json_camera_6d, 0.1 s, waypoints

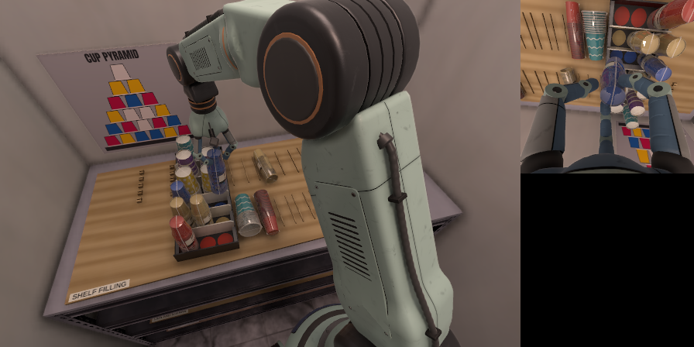R -119 -53 646, 6 67 74, -98 -12 19, 38, tips 0 -23 145, 26 12 146, -27 12 146. Base. Camera 737, 0 -66 -75
{"arm": {"position": [-0.119, -0.053, 0.646], "rotation": [-0.212, 0.737, -0.642, -0.976, -0.119, 0.185], "gripper": 0.038, "thumb": [0.000, -0.023, 0.145], "index": [0.026, 0.012, 0.146], "middle": [-0.027, 0.012, 0.146]}, "base": [0.000, 0.000, 0.000]}

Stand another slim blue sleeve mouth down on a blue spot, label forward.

{"arm": {"position": [-0.174, -0.035, 0.648], "rotation": [-0.161, 0.743, -0.650, -0.985, -0.076, 0.157], "gripper": 0.024, "thumb": [0.000, -0.023, 0.145], "index": [0.019, 0.011, 0.145], "middle": [-0.020, 0.011, 0.145]}, "base": [0.000, 0.000, 0.000]}
